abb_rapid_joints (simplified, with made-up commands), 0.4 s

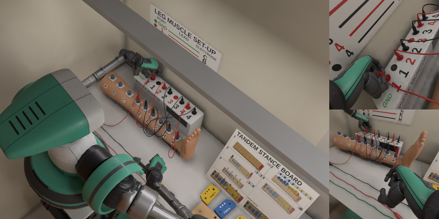R joints 57 68 -112 133 -9 -35 116, 275 -80 938, -7 50 -86, 99 14 0, 11, tips 17 28 106, 17 66 108, 6 44 74, -10 40 66, -22 39 60. L joints 39 22 -14 57 51 -55 -38, 636 262 961, 12 -7 -99, -86 49 -14, 0, tips 16 -37 102, 19 -58 110, 7 -45 62, -10 -43 56, -22 -42 51. Torso joints 418. Base. Camera -258 -614 2420, 44 38 -81, 71 -70 6
T_ROB_R: MoveAbsJ [57.0,67.9,-111.6,132.8,-8.9,-35.2,116.0], v10, fine, tool0;
T_ROB_R: g_MoveTo 11.5;
T_ROB_R: Set_thumb [17.5,28.3,106.5];
T_ROB_R: Set_index [17.5,66.0,107.6];
T_ROB_R: Set_middle [6.4,43.6,74.3];
T_ROB_R: Set_ring [-9.9,40.3,65.7];
T_ROB_R: Set_little [-21.6,39.0,59.8];
T_ROB_L: MoveAbsJ [38.8,21.8,-14.2,57.1,51.5,-55.1,-38.0], v10, fine, tool0;
T_ROB_L: g_MoveTo 0.0;
T_ROB_L: Set_thumb [16.4,-36.9,102.2];
T_ROB_L: Set_index [18.8,-58.2,109.6];
T_ROB_L: Set_middle [6.7,-44.9,62.5];
T_ROB_L: Set_ring [-10.2,-42.9,56.0];
T_ROB_L: Set_little [-21.9,-41.6,50.9];
Set_torso [417.9];
Set_base [0.0,0.0,0.0];

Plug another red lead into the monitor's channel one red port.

T_ROB_R: MoveAbsJ [57.4,67.7,-111.6,132.5,-8.2,-35.1,115.7], v10, fine, tool0;
T_ROB_R: g_MoveTo 11.6;
T_ROB_R: Set_thumb [17.5,27.7,106.5];
T_ROB_R: Set_index [17.6,66.3,107.6];
T_ROB_R: Set_middle [6.4,43.0,73.7];
T_ROB_R: Set_ring [-9.9,40.4,65.7];
T_ROB_R: Set_little [-21.4,39.0,59.9];
T_ROB_L: MoveAbsJ [39.4,21.4,-14.6,55.4,51.2,-55.2,-38.3], v20, fine, tool0;
T_ROB_L: Set_thumb [20.4,-58.7,91.4];
T_ROB_L: Set_index [23.8,-32.0,89.5];
T_ROB_L: Set_middle [6.7,-44.6,63.3];
T_ROB_L: Set_ring [-10.4,-43.7,56.2];
T_ROB_L: Set_little [-21.2,-40.8,51.9];
Set_base [0.2,0.0,0.0];
